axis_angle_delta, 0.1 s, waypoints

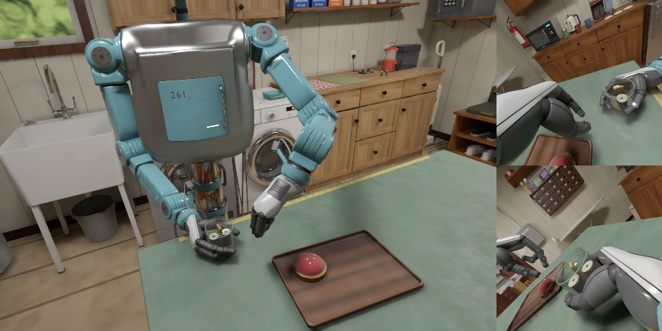R 464 56 31, 34 93 -12, 93 -35 -12, 40, tips 16 20 123, 22 83 127, 5 67 125. L 515 124 95, -20 -16 -97, -66 76 1, 5, tips 15 -32 124, 16 -61 126, 6 -44 74. Camera 1017 32 511, -89 12 -44, 17 98 -6

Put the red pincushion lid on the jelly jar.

right position: 0.0 0.0 0.0; rotation: -0.22 -0.31 -0.93 0.3; gripper: 2.6; thumb: 0.0 2.3 -0.5; index: 0.0 -0.5 0.1; middle: 0.0 -1.8 -0.7
left position: 2.3 3.8 -0.7; rotation: 0.47 -0.45 0.76 9.8; gripper: 0.4; thumb: 0.0 -0.1 0.0; index: 0.0 0.0 0.0; middle: 0.0 0.0 0.0
